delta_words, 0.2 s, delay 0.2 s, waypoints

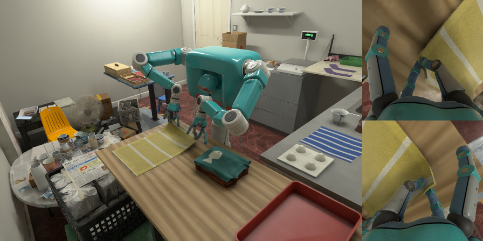R -115 706 1342, -24 95 -21, 74 32 59, 0, tips 0 -1 124, 76 0 121, 0 7 125, -75 0 122. L 39 710 1133, -26 95 -19, -73 -32 -60, 0, tips 0 1 124, 75 0 122, 0 -7 125, -76 0 122. Base. Camera 760, -3 46 89, 100 7 0

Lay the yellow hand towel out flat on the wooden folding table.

R right 20 down 15 away 15 tipaway 2 tipright 2t500529475i500500500m500460460r500500500 L right 20 down 15 away 15 tipaway 0t500471475i500500500m500541460r500500500 B500500500
